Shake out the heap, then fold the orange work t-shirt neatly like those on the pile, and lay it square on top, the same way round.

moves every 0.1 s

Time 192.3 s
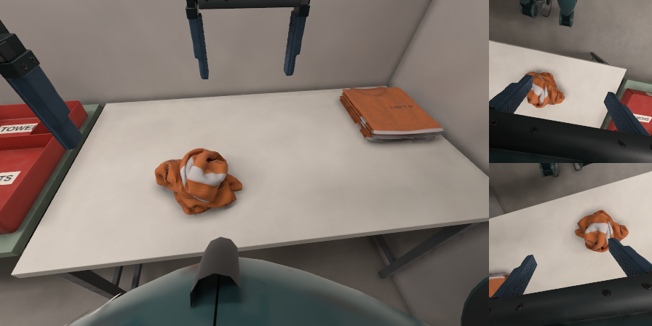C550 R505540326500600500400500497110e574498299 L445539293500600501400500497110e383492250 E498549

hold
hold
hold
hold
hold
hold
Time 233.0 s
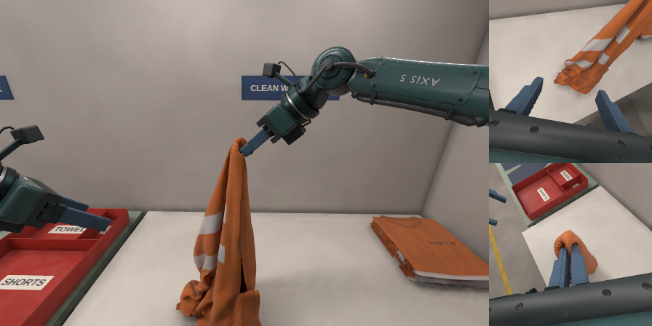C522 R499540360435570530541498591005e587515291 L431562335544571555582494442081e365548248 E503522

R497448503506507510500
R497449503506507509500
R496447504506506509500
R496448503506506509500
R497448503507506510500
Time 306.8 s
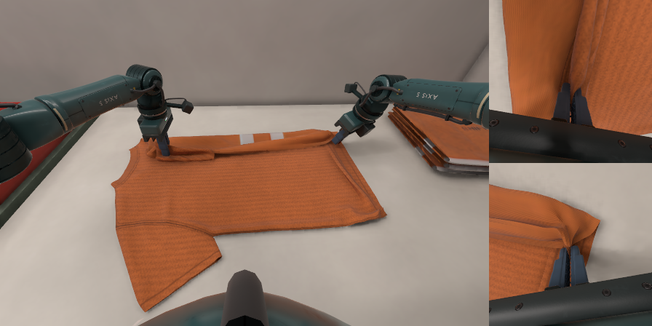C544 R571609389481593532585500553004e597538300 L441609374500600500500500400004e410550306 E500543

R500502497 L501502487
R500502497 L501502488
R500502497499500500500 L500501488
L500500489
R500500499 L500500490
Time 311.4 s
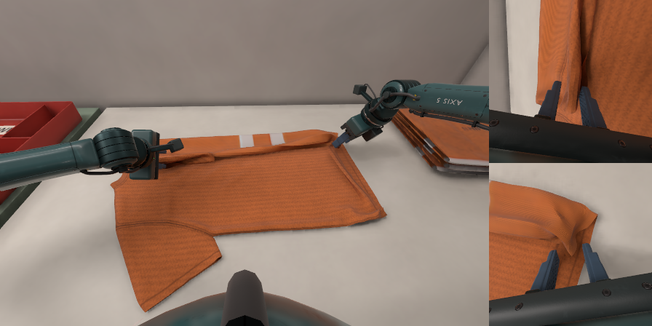C544 R573606384477590538586500552037e605535294 L441604363500572569499569428030e381554283 E500543

R504481490499500499500 L501484484495500500506
R503480488498500499500 L502482483492500500500
R503479486497500499500e506484491 L501479483490500500504e500483500
R503479486497500499500 L501478484490500500500
R502480487498500499500 L502480485491500500503
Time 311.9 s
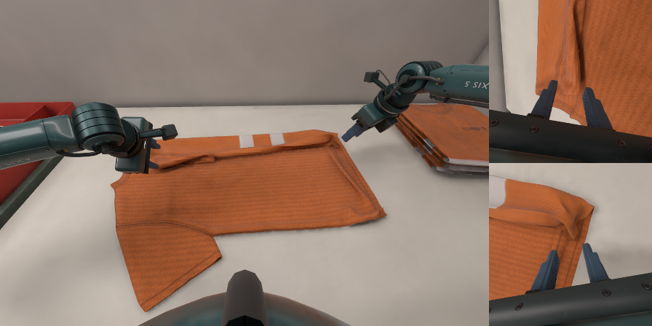C544 R575596377479591535586500552037e609528289 L442594355500581559499559419040e379547282 E500543

R502483489498500499500 L502482488492500500500
R501485491498500499500 L502484490494500500500
R500489492 L501487493496500500500
R500492494 L500491495497500500500
R500496497 L500495497
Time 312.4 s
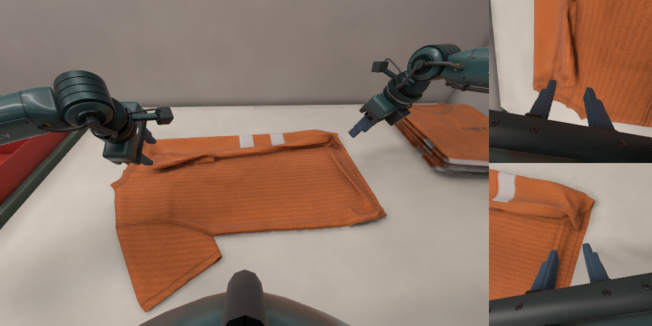C544 R575589372480592533586500552037e611525285 L443586349500586551499551414043e379544282 E500543

L500498499499500500503
hold
hold
hold
hold
B495500500
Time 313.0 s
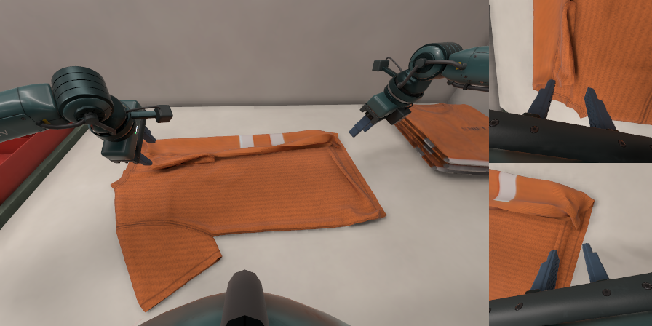C544 R575588372480592532586500552037e611524285 L443585349500587550499550413046e379543282 E500543

B483500500
B471500500
B467500500
B475500499
hold
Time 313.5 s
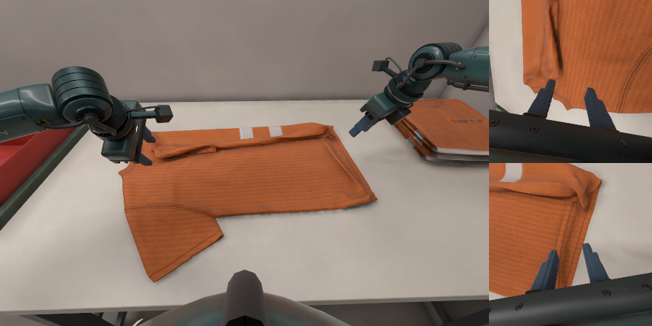C543 R575588373480592533586500552037e611524285 L443585349500586550499550414046e379543283 E500543

hold
hold
hold
hold
hold
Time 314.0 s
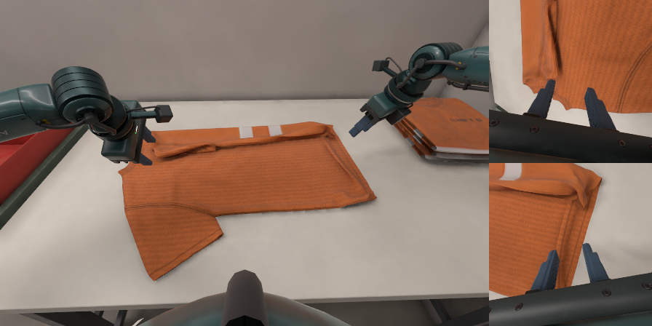C544 R575588372480592533586500552037e611524285 L443585349500587550499550413046e379543282 E500543

R500501497499497499500 L501501495499500500500
R499501493499494498500 L503502489497500500500
R499502488498490497500 L504503483495500500500
R499502485498488496500 L506504478494500500500
R498503483497485495500 L507504474493500500500
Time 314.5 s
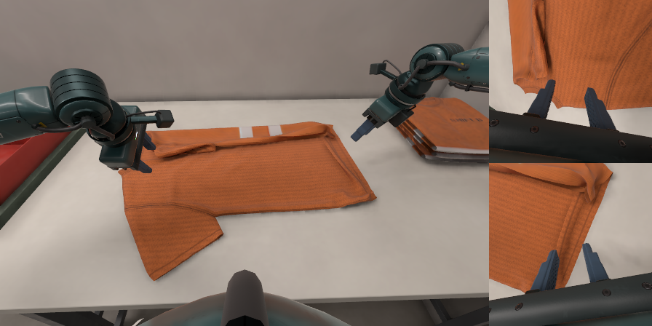C544 R575589368480594528578498563037e613524283 L445587343501590545499545410046e379543282 E500543

R498504481497484494500 L508505471491500500500
R498504480497483494500 L508505470491500500500
R499503480497483494500 L508505470491500500497
R499503480496483495500 L508505470491500500500
R498503481496483495500 L508505470491500500500
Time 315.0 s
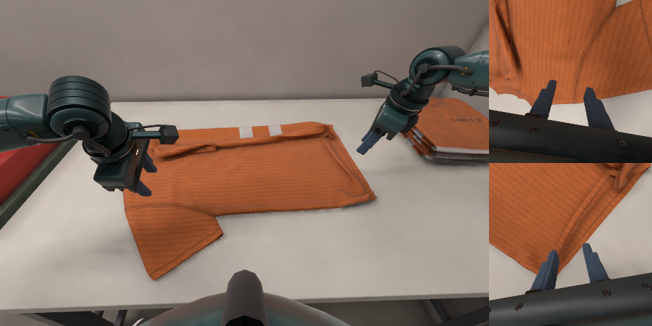C544 R574591358484597517555495583037e614524281 L449589327501595530499530405043e379543282 E500543

R498504481497483494500 L508505470492500500500
R498503481497483494500 L508505470492500501500
R499503480496483494500e501496497 L508505470491500501500e504497505
R499504480496483494500e500495498 L508505470491500500500
R499504481497483494500 L508504470491499500500
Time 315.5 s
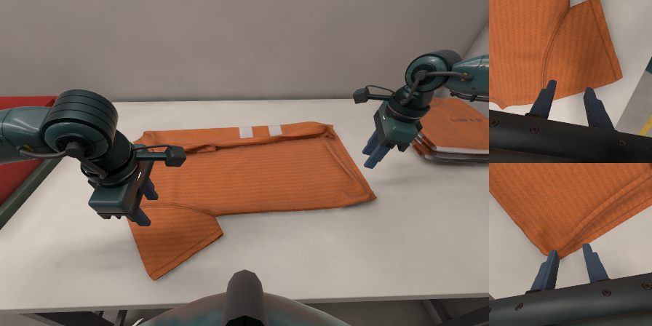C544 R573593347491599507525496597037e615523280 L453592311500599515499515401043e381543284 E500543

R499503481497483495500 L508505470491500500500
R499503482497484495500 L508504473492500500500
R499502484497486495500 L507504476493500500500
R499502488498490496500 L505503481494500500500
R500502492498493498500 L503502486496500500500
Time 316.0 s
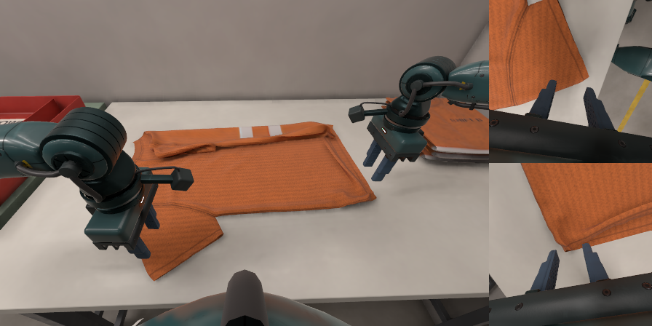C544 R573594338499600501499499600037e616523278 L457594297500600502500502400043e383544286 E500543

R500501496499496499500 L502501493498500500500
hold
hold
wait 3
L500500501
R500499501
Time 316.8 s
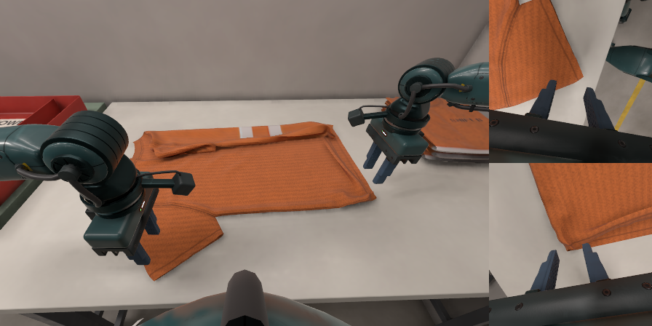C544 R573594337500600500495500600037e616523278 L457595296500600500500500400043e383545287 E500543

hold
R500500500
hold
R500501500 L500501500
R501507500 L500507500
R501515500 L500514500
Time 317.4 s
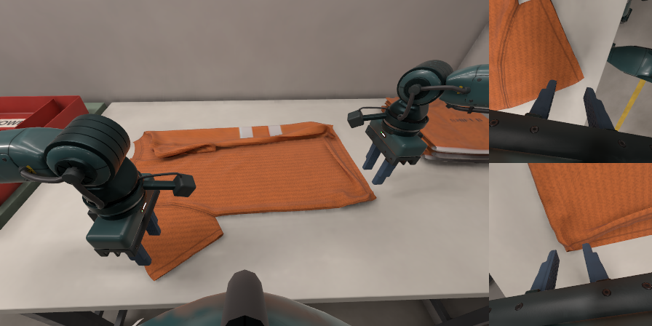C544 R573596338500600500495500600037e616523278 L457597296500600500500500400043e383545287 E500543

R502523500 L500521500
R502526500 L500525500
R502528501e500515505 L500527499
R502528501e501520505 L500526500
R502524500e501518504 L500523500
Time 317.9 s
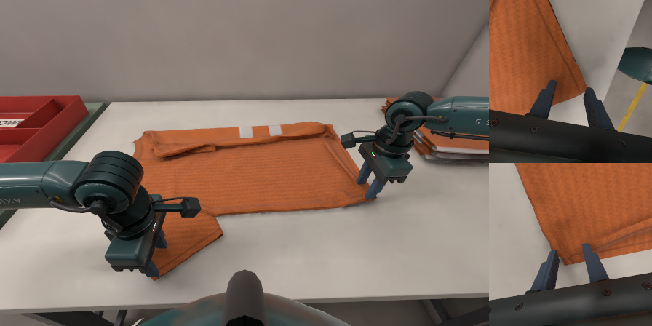C544 R574610338500600500495500600037e616530281 L457610296499600500500500400043e383552286 E500543

R501519500500500500500e499511504 L500518500
R500510500500500500497e499504502 L500510500
R500504500500500500496
R501503500500500500490 L500501500500500499497
R501503499499500500497 L500501500500500500492
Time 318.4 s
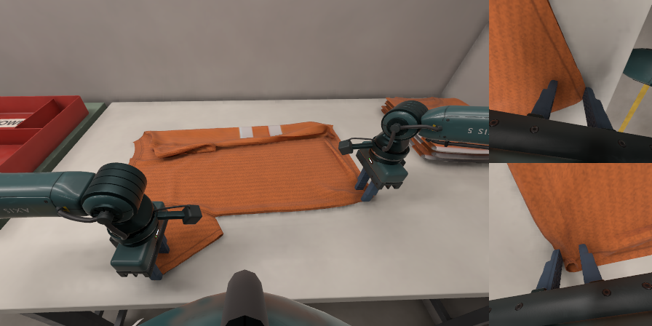C543 R574613338500600501495499600027e616533281 L457613296500600500500500400036e383554286 E500543

R501503499499500500504
hold
hold
R500503499499500500494 L500501500500500500494
hold
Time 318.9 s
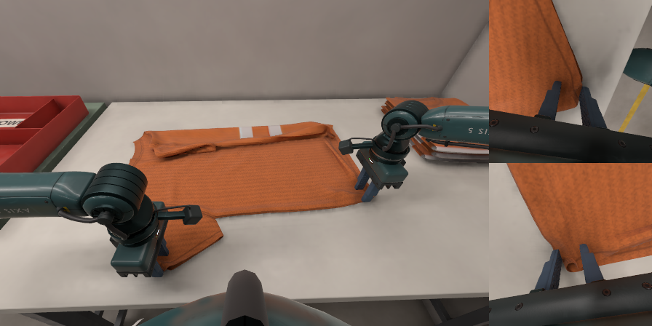C543 R574613338500600500495500600025e616533281 L457613296500600501500501400029e383554286 E500543

hold
R501503499
R501503499499500499495 L500501500499500500494
hold
hold
hold
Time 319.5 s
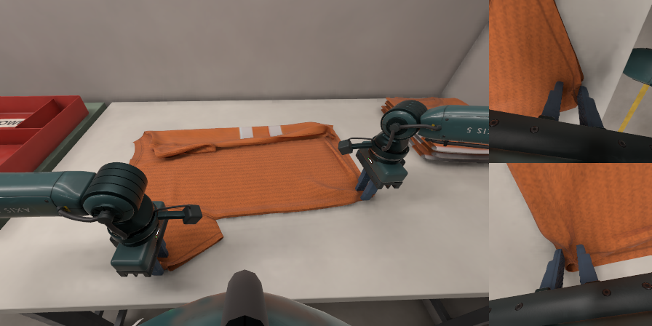C543 R574613338500600500495500600020e616533282 L457613296500600500500500400023e383554286 E500543

R501503499500500500494 L500501500500500500494
hold
hold
hold
R500503499499500500495 L500501500500500500493
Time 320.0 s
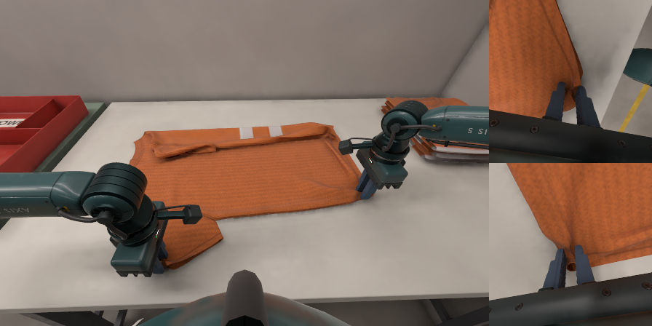C544 R574613338500600501495499600011e616533281 L457613296500600500500500400013e383554286 E500543

hold
hold
hold
R501503499499499500497 L500501500499500500497
L500501500499500500497
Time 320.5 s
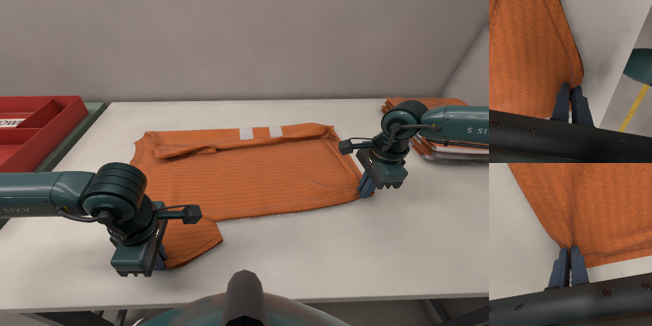C543 R574613338500600500495500600005e616533282 L457613296500600500500500400006e383554286 E500543

hold
hold
L500501499500500500495
hold
L500501500
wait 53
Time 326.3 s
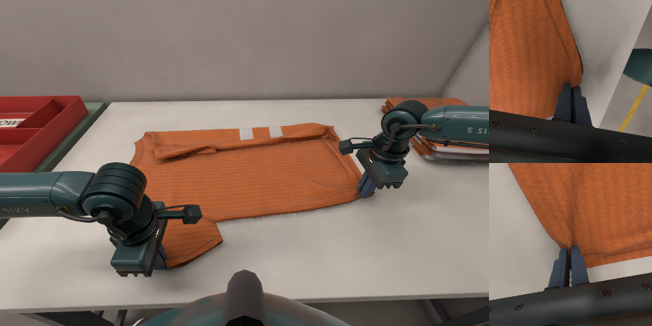C543 R574613338500600500495500600005e616533282 L457613296500600500500500400003e383554286 E500543

R500502499 L500498500
L500495501501500500500
R501501499501501500500 L500492501502500500500
R501499500 L500489502503500500500
R500498500501500500495 L500486503503500500500
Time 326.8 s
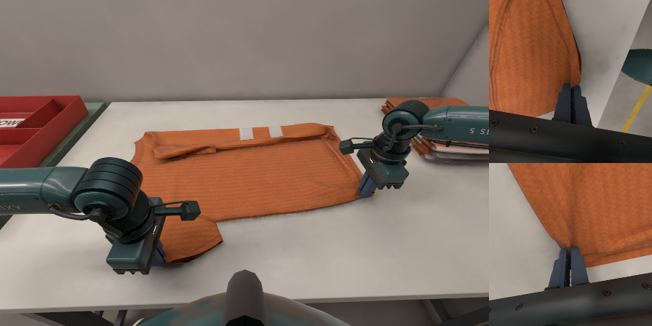C544 R574613338500600501496499600004e617533281 L457609296500600504500504400003e383553285 E500543

R500497501 L500484504504500500500e500489501
R500496501502500500500 L499482506505500501500
R500495501 L499480508505500501500
R500495501502500500500 L500479509505500500500
R500495501502500499500 L500479510505500500500
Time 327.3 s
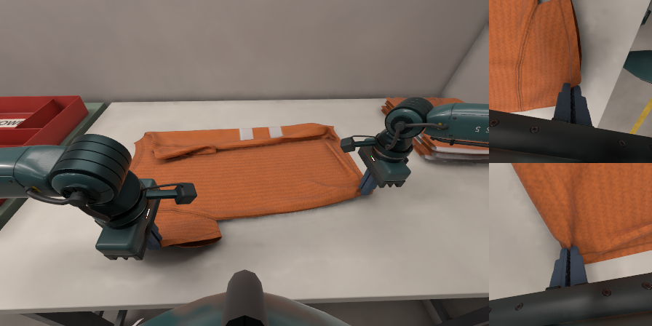C544 R574611339500600504495496600003e617532280 L457599300500599512500512401003e383547286 E500543

R500495501 L499479512503500500500
R500495502 L499479515502500500500
R500495503 L499479518502500500500
R500495503 L499480520502500500500
R500496504 L499481522502500500500
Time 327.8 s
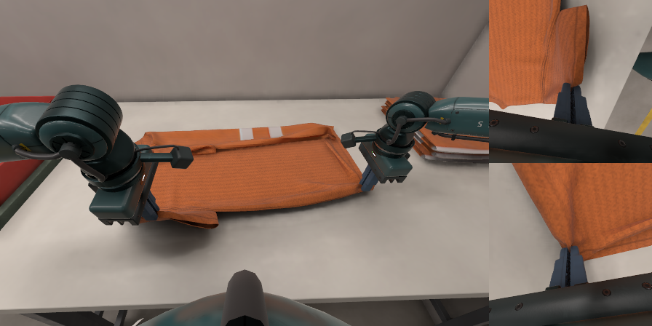C544 R574608340501600505495495600003e617531280 L457588309500599516500516401003e383542287 E500543

R499496504 L499482523502500500500
R499497504 L499484525503500500500
R500497504 L499487525
R500498505 L499491525502500500500e505492504
R500498505 L499494525502500500500e504495504
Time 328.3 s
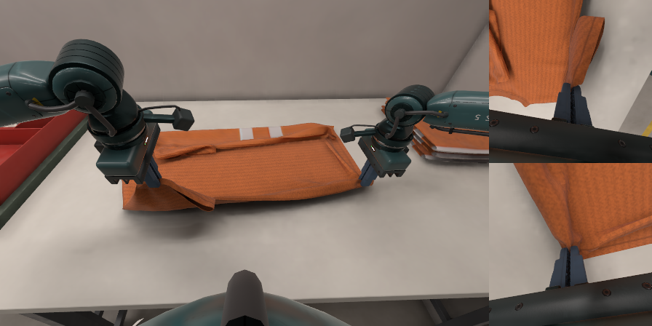C544 R574606342501600505495495600003e616530281 L456581322500598519500519402003e385538289 E500543

R500499504 L498497524
R500499504499500500500 L498498524500500500500
R500500505 L499500525499500500500
R500499506498500500500 L499500526498500500500
R500500505 L498500526498500500500
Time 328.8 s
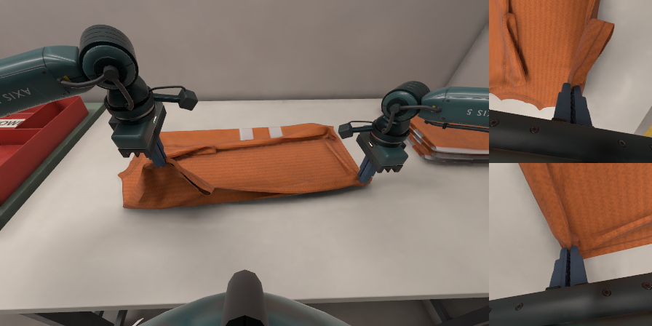C544 R574606345501600502495498600003e614531283 L455580335500599517500517401003e389539292 E500543

R500499506499500500500 L498499527
R500499506499500500500 L498499526499500500500
R499500506498500500500 L499500526499500500500
R499501505 L499500525499500500500
R500500505498500500500 L499501523499500501500
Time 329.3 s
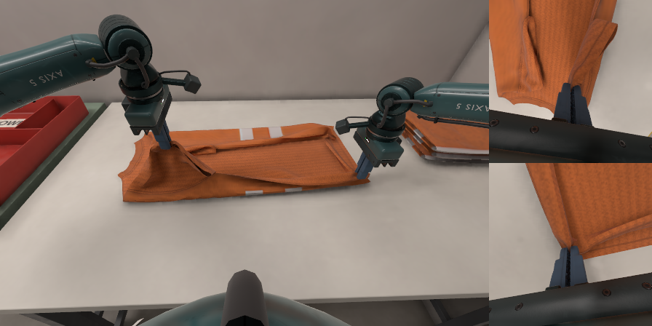C544 R573606348501600500495500600003e612531286 L455580349500599514500514401003e394539297 E500543

R500500504498500500500 L499503522499500501500
R500501505497500500500 L498506522499500500500
R500502505497500500500 L498510521
R500502505497500500500 L499514520
R500503504497500500500 L499517520499500500500
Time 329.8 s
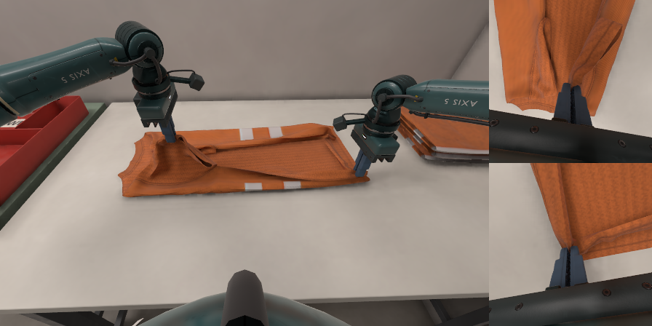C544 R573607350501600495495505600003e609532290 L454585360500599512500512401003e400541301 E500543

R500503504497500500500 L499518520
R500503504497500500500 L499518519
R499503504496500500500 L499518517500500500500
R500503504496500500500 L499517517
R500503504497500500500 L499515517
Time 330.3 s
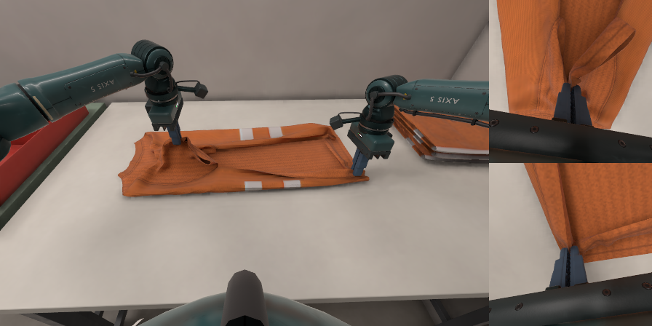C544 R573608352500599488495512599003e605533293 L453595370500599510500510401003e407544305 E500543

R500502503497500500500 L500514516501500500500
R500502503497500500500 L500513514502500500500
R500502503498500500500 L499511512502500500500
R501502502498500500500 L499510510502500500500
R500501501498500500500 L500509509
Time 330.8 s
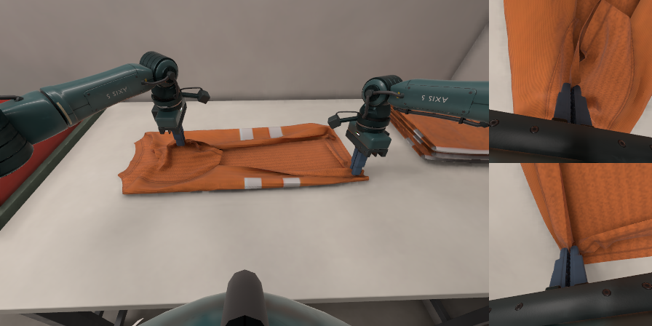C544 R573609354500599484495516599003e602535296 L453600376500599512500512401003e412547307 E500543

R500501501498500500500 L500507507501500500500
R500501501 L500505505
L500503503
L500502502501500500500
hold
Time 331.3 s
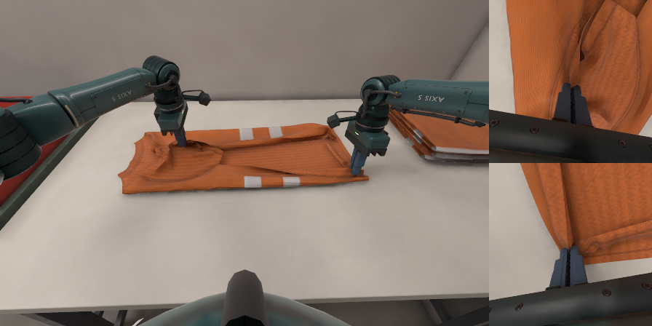C544 R573610354500599483495517598003e601535297 L453603379500599514500514401003e414548308 E500543

hold
R500500501499500500500
hold
R500500500
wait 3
R501500500
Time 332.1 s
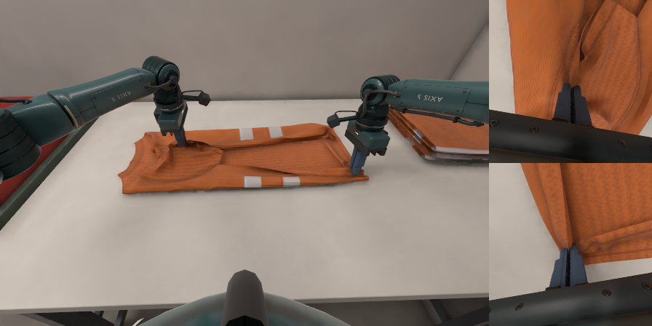C544 R573610354500598482495518598003e600535297 L453603379500599514500514401003e413549307 E500543

hold
hold
hold
L500500501
L500501503
R500500501499500500500 L500502505502500500500
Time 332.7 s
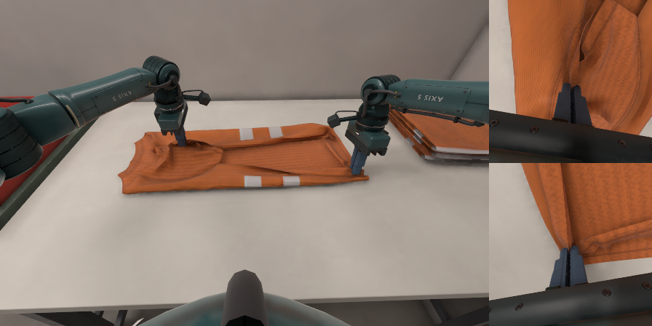C544 R573610354500598482495518598003e601535297 L453603379500599514500514401003e414549308 E500543

R499501502498500500500 L499503506
R499501502498500500500 L499504508503501500500
R499500503498500500500 L499504509504501500500
R500500503498500500500 L499504510504500500500
R499500503498500500500 L499505511504500500500
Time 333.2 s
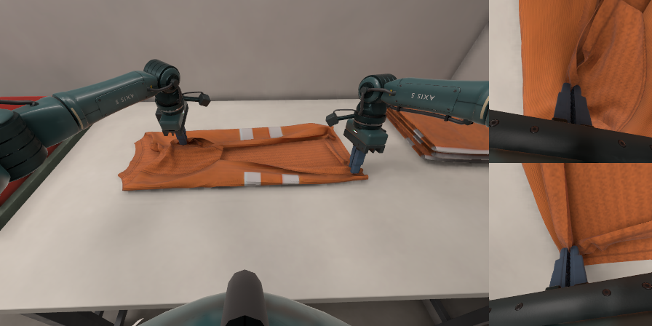C544 R573610356500598478495522598003e598537299 L453605384500598520500520402003e415550308 E500543

R499501503498500500500 L500505511505500500500
R500501503498500500500 L499505510505500500500
R500501502 L499504511504500500500
R500501503 L499504511503500500500
R500501503 L499504509503500500500
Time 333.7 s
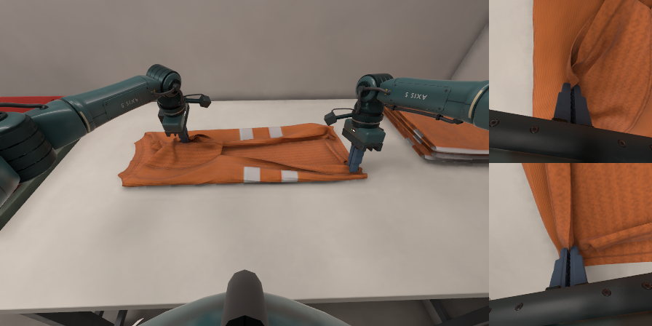C544 R573610357500597476495524597003e595538301 L452608390500596526500526404003e417551309 E500543

R500501502500500500510 L499504507503500500510
R500501501502500500505 L499502504502500500504
R500500501504500500507 L500501502501500500503
R501499501505500500500 L500500501501500500500
R500499501506499500507 L501500501501500500505
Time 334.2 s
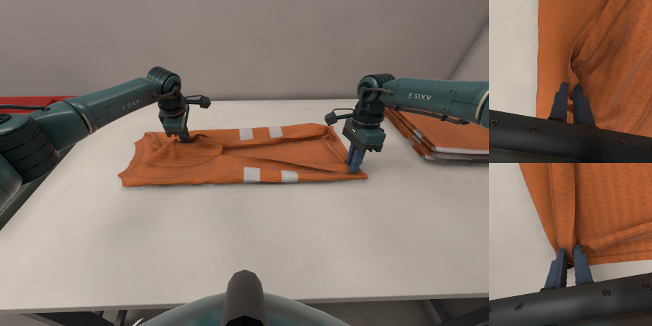C544 R573610358500598482495518598016e597537300 L452608391500596529500529404014e418552309 E500543

R500499500507500500500 L500500500
R500499500507500500507 L500500500501500500506
R501499500507500500500
R500499501507500500505e509493492 L500501500501500500503
R500498502508500500500 L500500501
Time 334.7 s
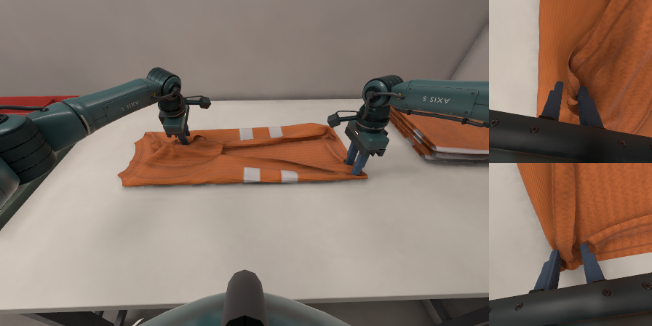C544 R573610358500600495495505600031e602534295 L452608391500595531500531405023e417552308 E500543

R499498503508500500504 L500499502502500500503
R500499505509500500500 L500498503503500500500
R500499508509500500504 L500499504503500500503
R501498511509500500500 L500498506503500500500
R500498512509500500500 L500497506503500500500
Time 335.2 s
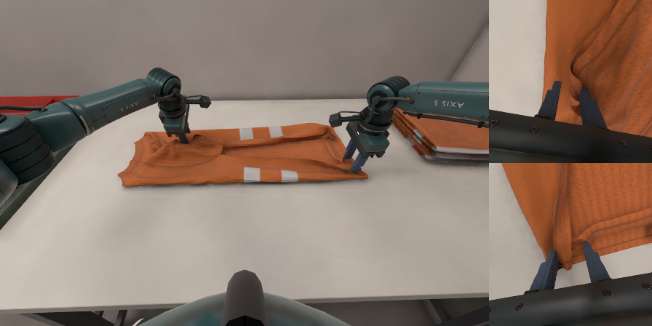C544 R573609362500599510495490599039e606533292 L452608393500594535500535406029e416552308 E500543

R500498512508500500500 L500496506503500500500
R500498512507500500500 L500495506503500500504
R500498513506500500500 L500494507
R500498514505500500500 L500492506502500500500
R500496511503500500500 L500491504
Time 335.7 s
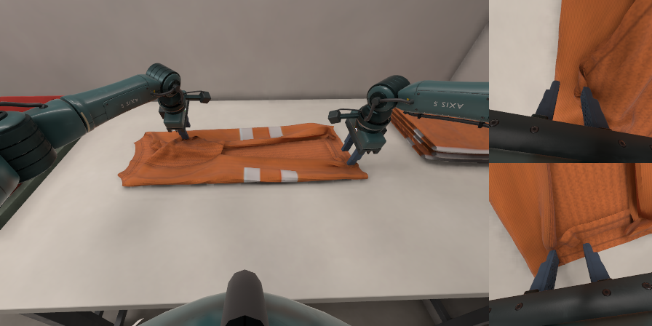C544 R573607369500597523495477597039e606533292 L452604397500592539500539408033e417551309 E500543

R500494507502500500500 L500489502501500500503
R502490505502500500500 L500487500
R503487503 L501486498499500500500
R504483502 L501485497
R505480501 L501483496499500500500
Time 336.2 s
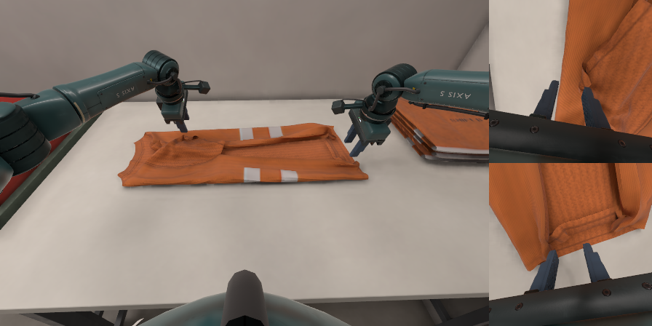C544 R574601371500597525495475597039e606531292 L452597396500592539500539408036e417547309 E500543

R506478501 L500482495499500500500
R506480500 L500484495499500500503
R505482501e501490496 L501486496499500500500
R504485500 L501489495
R503488500 L501491496
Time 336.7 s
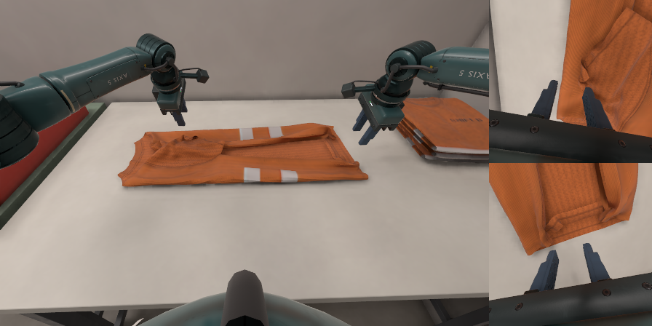C544 R577591371500597525495475597039e607527290 L453590393500593537500537407039e415544308 E500543

R502492500 L500493497
R501495500
hold
R500500500
hold
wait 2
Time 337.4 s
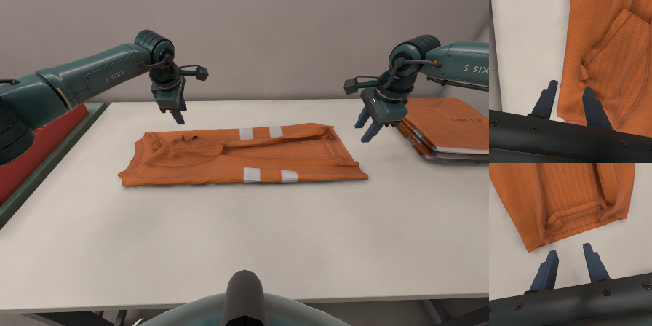C544 R578589371500597525495475597039e607526289 L453588393500593537500537407039e414543308 E500543

R500500499500502501500 L501500500500498499500
R500501498500504502500 L502500500500496499500
R500501497500506503500 L502500500501493498500
R500501496500508503500 L503501501502490497500
R501501495500510504500 L504501501502487496500
